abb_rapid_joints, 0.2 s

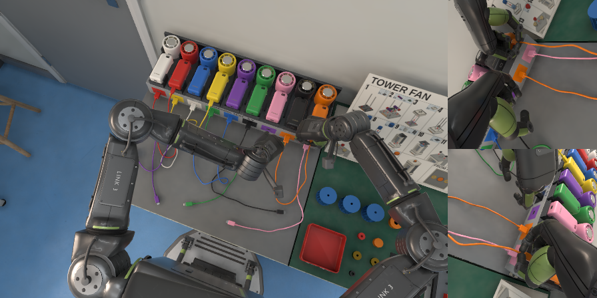R joints 101 33 -107 78 110 -61 -46, 559 -153 89, 10 -30 -95, 13 95 -28, 0, tips 18 38 106, 20 52 108, 7 45 64, -10 42 57, -21 41 52. L joints 103 14 -111 106 56 -64 71, 481 -31 72, 11 17 -98, -86 51 -1, 15, tips 17 -26 107, 17 -68 108, 7 -43 74, -10 -40 66, -21 -39 60. Torso joints 342. Base. Camera 176 1 951, 30 10 -95, 35 -94 1
T_ROB_R: MoveAbsJ [101.0,33.3,-106.9,78.1,110.3,-61.4,-46.0], vmax, fine, tool0;
T_ROB_R: g_MoveTo 0.0;
T_ROB_R: Set_thumb [18.4,37.5,106.3];
T_ROB_R: Set_index [19.9,52.2,108.4];
T_ROB_R: Set_middle [6.6,44.8,63.9];
T_ROB_R: Set_ring [-9.9,42.5,56.9];
T_ROB_R: Set_little [-21.5,41.4,51.8];
T_ROB_L: MoveAbsJ [102.9,13.9,-110.6,105.7,55.7,-64.0,70.8], vmax, fine, tool0;
T_ROB_L: g_MoveTo 14.7;
T_ROB_L: Set_thumb [17.0,-25.9,106.5];
T_ROB_L: Set_index [17.3,-67.9,107.8];
T_ROB_L: Set_middle [6.5,-43.3,74.0];
T_ROB_L: Set_ring [-9.7,-40.4,66.2];
T_ROB_L: Set_little [-21.5,-39.3,59.5];
Set_torso [342.2];
Set_base [0.0,0.0,0.0];

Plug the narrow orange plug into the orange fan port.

T_ROB_R: MoveAbsJ [100.9,32.9,-106.9,77.4,110.3,-61.8,-46.4], vmax, fine, tool0;
T_ROB_R: g_MoveTo 0.5;
T_ROB_R: Set_thumb [18.4,45.0,102.3];
T_ROB_R: Set_index [20.8,44.8,103.3];
T_ROB_R: Set_middle [6.6,45.1,63.1];
T_ROB_R: Set_ring [-9.9,43.0,56.0];
T_ROB_R: Set_little [-21.3,41.9,51.0];
T_ROB_L: MoveAbsJ [102.8,13.9,-110.6,105.6,55.7,-63.9,70.8], vmax, fine, tool0;
T_ROB_L: g_MoveTo 14.8;
T_ROB_L: Set_thumb [16.8,-25.0,106.2];
T_ROB_L: Set_middle [6.5,-43.3,74.1];
T_ROB_L: Set_ring [-9.7,-40.5,66.3];
T_ROB_L: Set_little [-20.8,-39.3,58.9];
Set_base [0.1,-0.1,0.0];
